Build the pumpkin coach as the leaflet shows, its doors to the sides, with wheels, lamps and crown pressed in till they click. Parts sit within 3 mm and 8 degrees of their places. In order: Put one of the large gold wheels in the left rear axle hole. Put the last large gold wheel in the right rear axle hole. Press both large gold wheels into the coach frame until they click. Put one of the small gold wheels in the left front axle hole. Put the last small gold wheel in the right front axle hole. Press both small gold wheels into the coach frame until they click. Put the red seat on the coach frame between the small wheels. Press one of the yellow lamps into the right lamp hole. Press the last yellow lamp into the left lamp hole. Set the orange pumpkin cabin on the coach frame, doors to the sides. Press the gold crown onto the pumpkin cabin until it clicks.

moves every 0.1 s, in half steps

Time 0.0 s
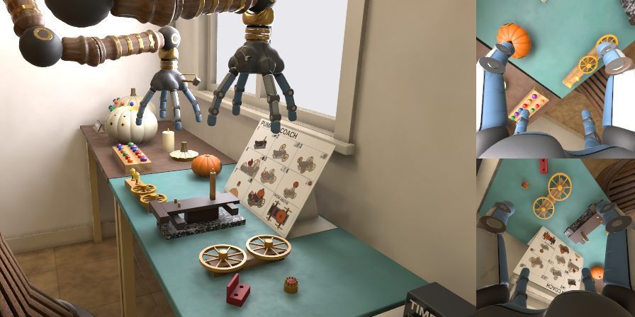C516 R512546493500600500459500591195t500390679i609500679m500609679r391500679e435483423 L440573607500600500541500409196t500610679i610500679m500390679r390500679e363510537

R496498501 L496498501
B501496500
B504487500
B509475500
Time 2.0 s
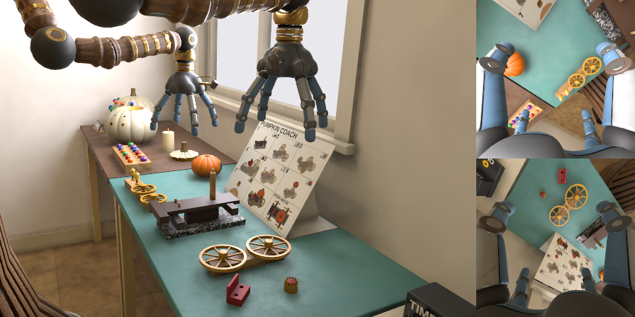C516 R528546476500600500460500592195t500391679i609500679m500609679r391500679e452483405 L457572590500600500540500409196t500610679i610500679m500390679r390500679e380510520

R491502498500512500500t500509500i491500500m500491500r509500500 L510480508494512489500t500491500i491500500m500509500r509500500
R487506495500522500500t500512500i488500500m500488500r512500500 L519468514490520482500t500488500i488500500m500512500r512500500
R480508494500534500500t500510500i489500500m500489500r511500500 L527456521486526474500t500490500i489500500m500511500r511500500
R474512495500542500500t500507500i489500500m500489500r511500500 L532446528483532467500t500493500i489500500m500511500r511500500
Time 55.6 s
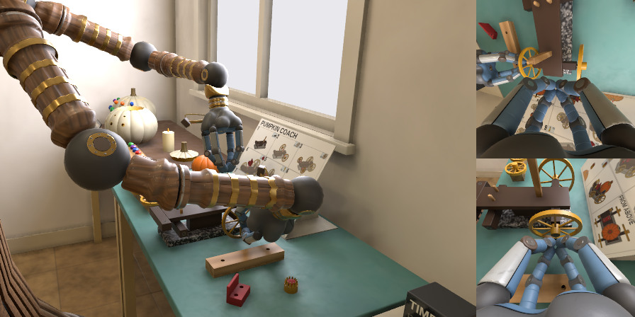C516 R512621495463561570583556495006t500487679i513500679m500513679r487500679e441552416 L494594539516592465407527527005t500513679i513500678m500488679r487500678e408521638

L461518557467438519500t500499500i501500500m500501500r499500500e411570555
L462518555465438519500t500500501i499500501m500499501r501500501e405572544
L464522552466440521500m500499500e405574532
L469530545464444524500e408574517
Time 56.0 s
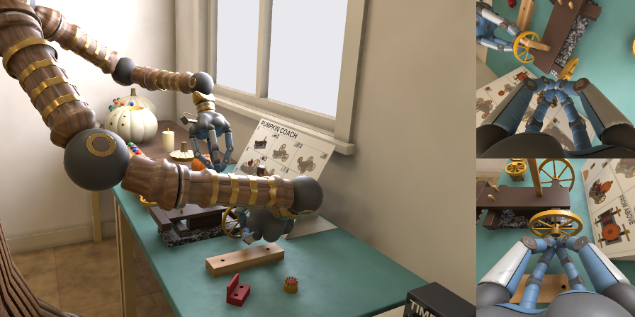C516 R512621495463562570583556495006t500487679i513500679m500513679r487500679e441552416 L486598551523584451404512475006t500513679i514500679m500487679r486500679e387537649

L473538536463446526500i499500500e414574500
L477544525463446528500e419574486
L479552517461448531500t500500499e427574472
L482560510460450533500e433572461
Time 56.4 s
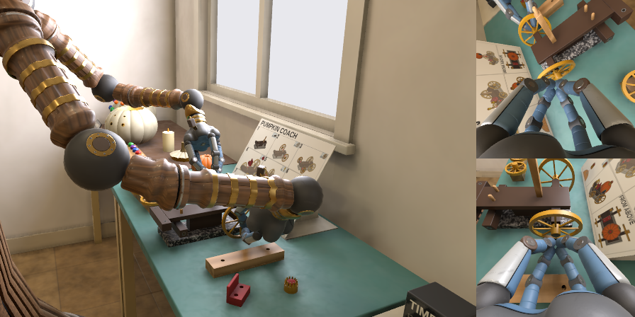C516 R512621495463562570583556495006t500487679i513500679m500513679r487500679e441552416 L481608556529573439423479439007t500513679i513500679m500487679r487500679e368553647

L487564505460450533500e437570452
L491560498465456528500e451560451
L498546488474468522500
L501528485482480514500
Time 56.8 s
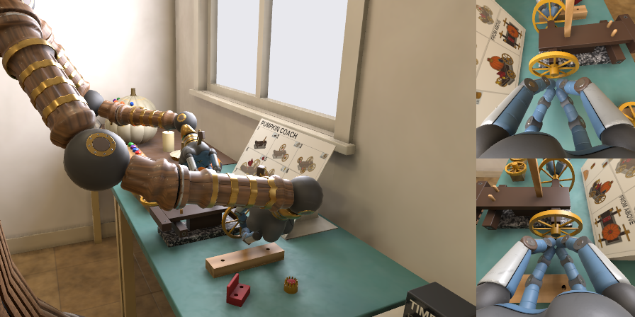C516 R512621495463562570583556495006t500487679i513500679m500513679r487500679e441552416 L480620555535563431453447429007t500513679i513500679m500487679r487500679e356566636

L500510490493490506500
hold
hold
hold
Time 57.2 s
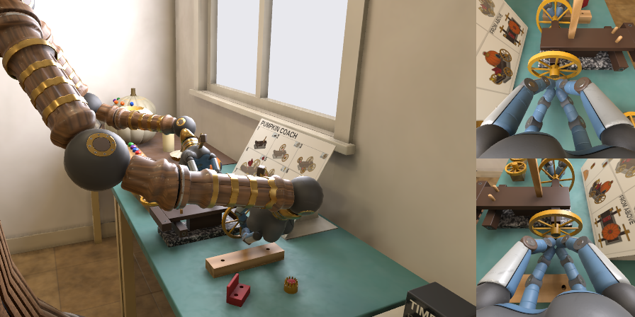C516 R512621495463562570583556495006t500487679i513500679m500513679r487500679e441552416 L481622554537561430458444429007t500513679i513500679m500487679r487500679e355568634

R497492505477500488500t500505500i495500500m500495500r505500500 L500494498523500512500t500495500i494500500m500505500r506500500
R496488509456498476500 L503490493543500522500
R494488509468498482500t500506500i495500500m500494500r506500500 L504488491534498515500t500494500i493500499m500506500r507500499
R494494509489500494500t500503498i496500498m500496498r504500498 L504494491513498505500t500496498i494500497m500505498r507500497
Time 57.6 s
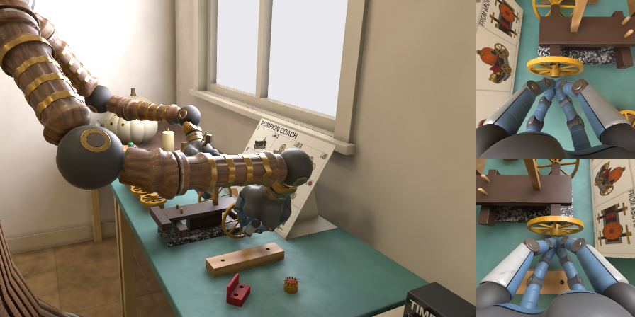C516 R512620496470578555588544485003t500489681i512500681m500512681r488500681e440550412 L481621553530578445464456418004t500512681i512500681m500488681r488500681e367560639

R492498512t500507496i491500495m500491495r509500495e505496503 L504496489t500493497i490500495m500509496r510500495
R489498515t500507496m500490495r509500495e505498503 L503498487t500493496m500509495r511500494
R487498517i491500496r509500496 L503498485i490500495m500509495r510500495
R484498520t500511494i485499492m500484491r516500491 L504498481t500490494i484501491m500516491r517501490e521494492
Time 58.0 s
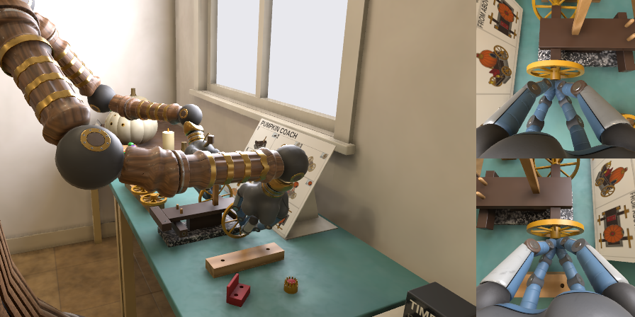C516 R511620498471579554589543484001t500491679i511502680m499512681r488501680e440550411 L482621551530579446465457417002t500509679i510498681m500488681r489499681e369560638

R481498524t500524484i465498475m501463473r536499474 L507498474t500476484i464502473m500537473r538501472
R477500529t500535472i451497454m501447451r552498452 L508500468t500465472i449503452m501553451r553502450
R474502534t500536469i448496448m501443444r554498446 L507500464t500464469i446504446m501556444r556502444
R473502538t500534471 L508502461i447505447
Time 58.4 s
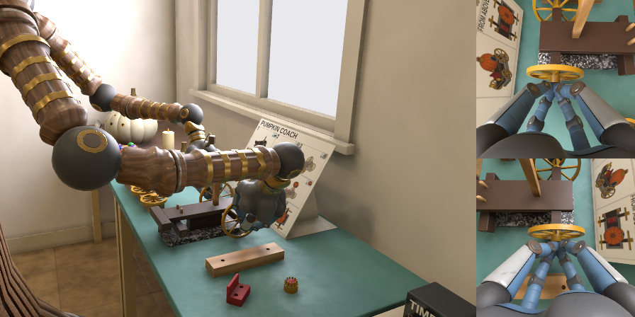C516 R510620499472580553589543483000t500498676i508507678m497513681r489503680e438550411 L483620549530579447465458416000t500503676i508494679m498487681r490497681e371559637

R475504538t500532472i450493451 L506502462t500467472i448506448
L505502466t500469473
R483504528i450491451 L501502477
R492504518 L498502488
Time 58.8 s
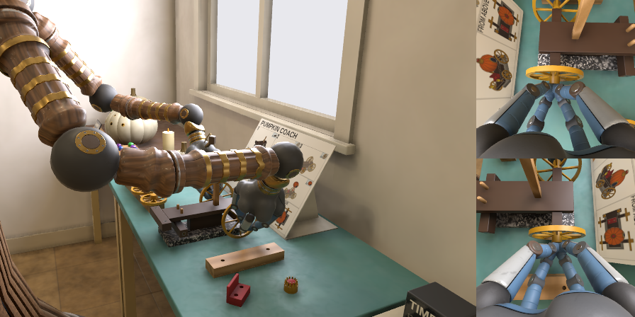C516 R510620499472580554589543483000t500499675i508509678m497513682r489504680e438550411 L484620549530579447465458417000t500502675i508492679m497486681r490496681e371559637

R500504508 L494502499
R505502497 L488500513e496498509
R507500486 L486500519
R508498482m503444444 L486498523t500466471
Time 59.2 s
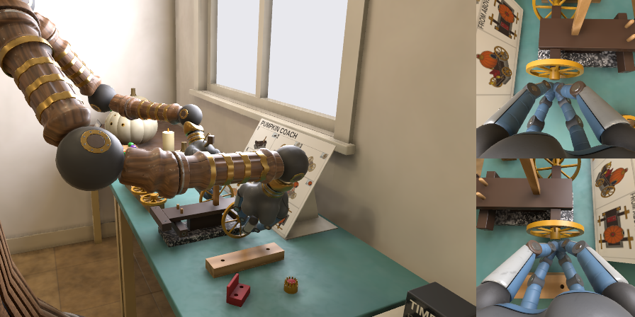C516 R511621497471579554588544484000t500497676i508507678m497512681r489502680e440550412 L482621551530579446464457417000t500504677i508495679m498488681r490498681e369560638

R505498487 L488498513m502556445
hold
hold
hold
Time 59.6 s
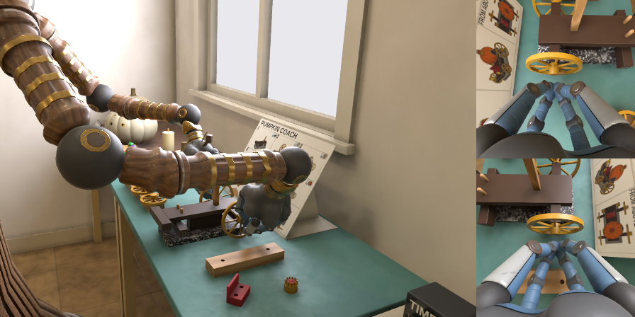C516 R512621496471579554588544484000t500497676i508507678m497512681r489502680e440550412 L481621553530579446464457417000t500504677i508495679m498488681r490498681e367560639

Rt500529476i454493458m503448452r550497454 Lt500468472i450505450m502554447r554503447
Rt500524481i461492466m504455461r544497463 Lt500473478i455504460m501548457r548503457
R497488496501494496500t500520483i465494470m503459465r539496467e505490497 L487492505504500501500t500477480i460503465m501544462r543504462
R498470488506484489500t500505492i483494485m503478481r521496482e505484487 L463478510511498506500t500493490i480503482m500524479r523504479
R497454484512472479500t500486499i508494497m502504494r495496495e500484482 L433466510521498512500t500514499i508504496m500496494r495504494
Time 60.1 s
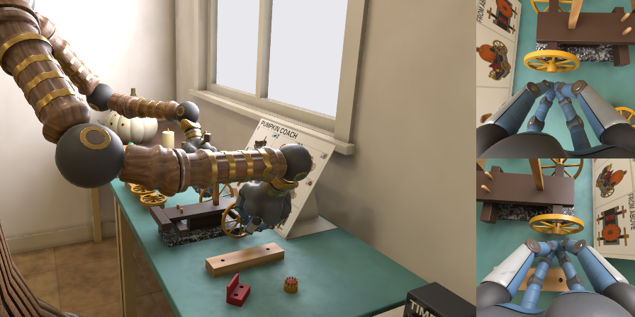C516 R512618495471579554591540490000t500494676i509505677m497511680r489501679e440548410 L478619554529581449465459415000t500507676i508496678m497489680r489500680e366559641

R489446488520456467500t500479502i519494501m501516499r484496499e494490481 L402466500533498520500t500522502i521503501m499483499r482504499
R481446496525446462500t500482503i518495503m501517502e492492483 L385468489542496526500i520502503m500482502r482502501
R481448498524444460500i512498504m500513504r489500503e495492485 L381470486545496527500i514501503m500487503r487500503
R483448497524442460500t500498501e497490486 L383474488545496527500t500502500i505501501m501495501
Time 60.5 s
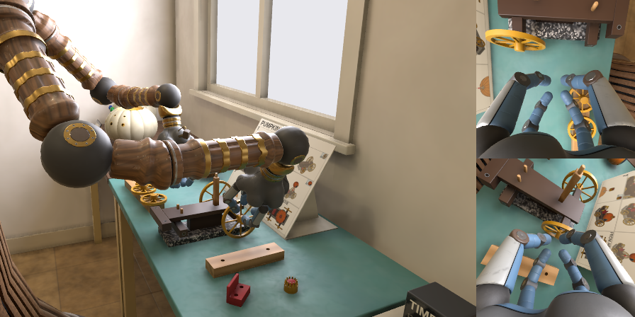C516 R510608493471578556595517525030t500474678i525498678m499524678r475497678e437546404 L458613554517594471472476407034t500527678i526499678m497474678r474503678e370553645

R481446498524442460500i500501500m501501500r499502500e497490486 L387480489543496528500t500499500r499499500
R478446501524444460500m501499500r500501500e495492487 L411492492535498523500i499500500m501500500r500499500
R476450503524444458500i499501500r501501500e496494489 L448516496521500514500m501501500r501499500
R473454508524442458500t500501500 L479526498m501501500
